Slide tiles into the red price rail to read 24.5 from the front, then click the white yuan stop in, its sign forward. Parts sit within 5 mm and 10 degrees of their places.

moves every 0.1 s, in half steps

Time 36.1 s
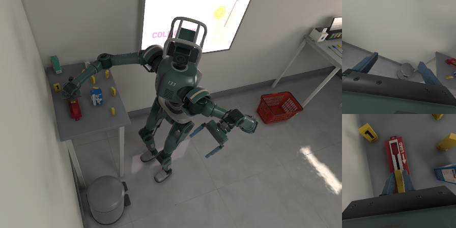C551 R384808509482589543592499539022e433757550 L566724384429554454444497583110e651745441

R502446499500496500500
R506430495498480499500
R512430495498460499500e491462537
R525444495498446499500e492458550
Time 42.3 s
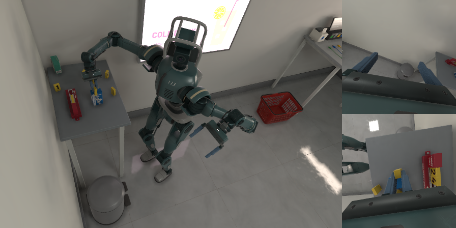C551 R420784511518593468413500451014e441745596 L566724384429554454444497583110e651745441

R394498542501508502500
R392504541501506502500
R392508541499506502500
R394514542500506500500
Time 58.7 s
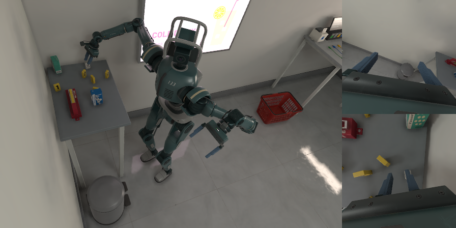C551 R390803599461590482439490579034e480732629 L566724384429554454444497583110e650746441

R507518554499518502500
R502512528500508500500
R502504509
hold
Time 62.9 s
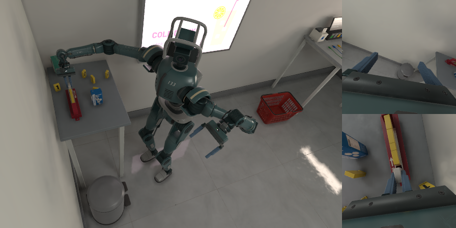C551 R375805530517591461408500460014e435751581 L566724384429554454444497583110e650746440

hold
hold
hold
R501502498
R502506494
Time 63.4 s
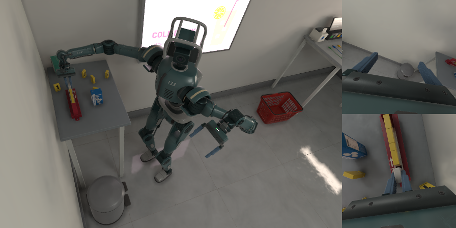C551 R375805530516591461408500460014e435751581 L566724384429554454444497583110e650746440

R502508492e499496498
R502508492
R501508496
R501512498
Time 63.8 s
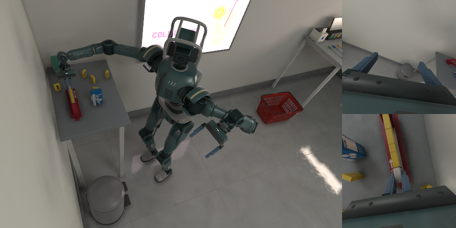C551 R376807528517591461408500460014e435751580 L566724384429554454444497583110e650746440

R500512500498500499500
R500510500
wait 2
R500504500
R500508500
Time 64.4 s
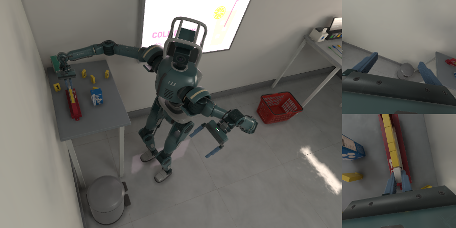C551 R376809528517590460408500460014e435752580 L566724384429554454444497583110e650746441

R500512500
R500518500
R500522500
R500526500
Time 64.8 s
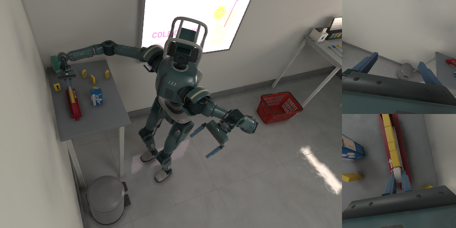C551 R376809528517590460408500460014e435752580 L567724384429554454444497583110e650746441

R500530500
R500536500
R500540500
R500546500
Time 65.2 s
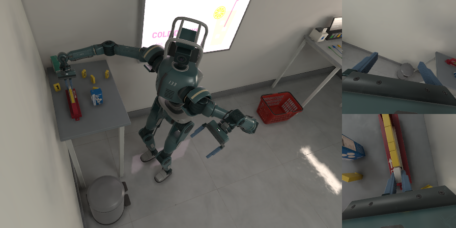C551 R376809528517590460408499460014e435753579 L567724384429554454444497583110e650746441

R500550500
R500556500
R500560500
R492508500501500498500
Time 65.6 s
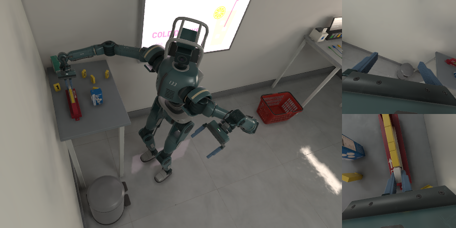C551 R376809528516590460408499460014e435753578 L568724384429554454444497583110e650746441

hold
hold
R494508500
hold
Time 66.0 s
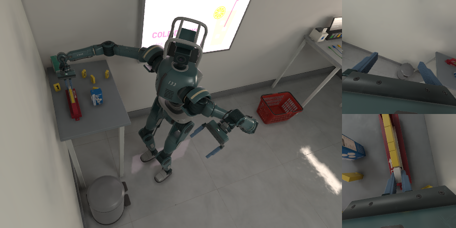C551 R376809528518590460408500460014e435753578 L567724384429554454444497583110e650746440

hold
R496502501
R498498501
R498496501
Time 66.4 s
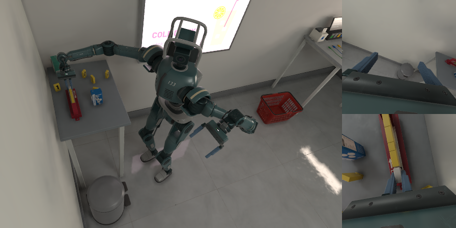C551 R376809528518590460408500460014e435752579 L566724384429554454444497583110e650746440

hold
hold
R496502501499500502510 L500502500
R494506500499500502508
R494508500
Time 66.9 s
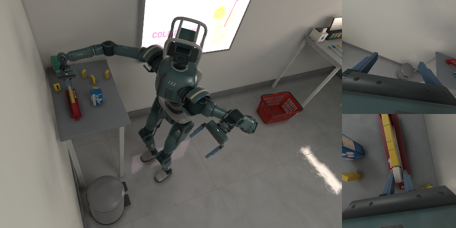C551 R375810529517590460408500460022e435753579 L566724384429554454444497583110e650746441

hold
hold
hold
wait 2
R498474501500500500512
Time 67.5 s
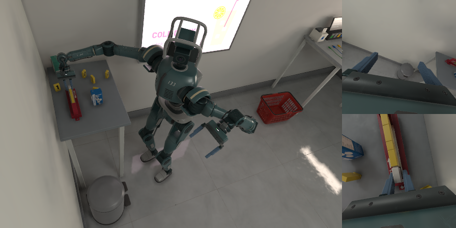C551 R375810528517590460408499460022e435753579 L566724384429554454444497583110e650746441

R501446502
R517424505
R537418509
R553424512
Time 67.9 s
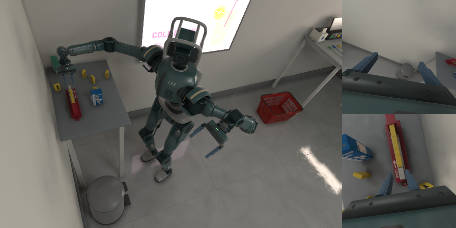C551 R379796530517590460408499460034e436748585 L566724384429554454444497583110e650746441

R562438510498500499500
R560456507
R552470507
R530486505
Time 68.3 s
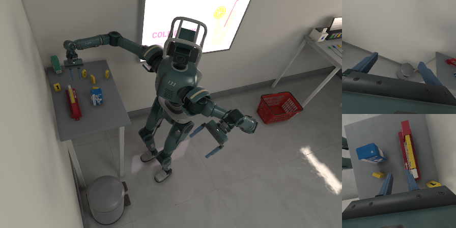C551 R391786531516590460408499460034e442744597 L566724384429554454444497583110e650746441

hold
hold
R500502500
hold
